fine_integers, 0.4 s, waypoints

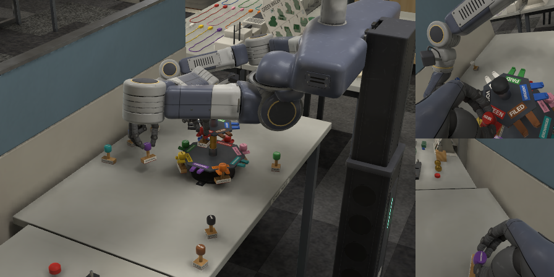R 566 23 99, -31 26 -91, 64 77 0, 17, tips 15 29 124, 23 63 125, 6 60 125, -10 41 57, -22 41 51. L 386 -7 182, -12 -17 -98, -80 60 -1, 16, tips 16 -30 125, 24 -63 126, 6 -61 125, -10 -43 56, -22 -42 51. Base. Camera -366 1414 1005, 41 -78 -47, -89 -46 1
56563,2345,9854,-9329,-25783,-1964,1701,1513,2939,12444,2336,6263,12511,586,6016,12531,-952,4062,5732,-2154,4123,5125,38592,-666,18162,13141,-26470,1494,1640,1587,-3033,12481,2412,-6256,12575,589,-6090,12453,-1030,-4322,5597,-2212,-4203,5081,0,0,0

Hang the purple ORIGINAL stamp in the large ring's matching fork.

54150,3345,9914,-5690,-26741,-1279,204,1520,4134,12145,2236,5665,12311,586,5324,12232,-1018,4319,5573,-2124,4141,5092,38687,-598,18734,13139,-26471,1496,2334,1551,-2610,12494,2404,-6636,12581,588,-6459,12445,-1042,-4348,5586,-2150,-4130,5104,-18,-12,-1
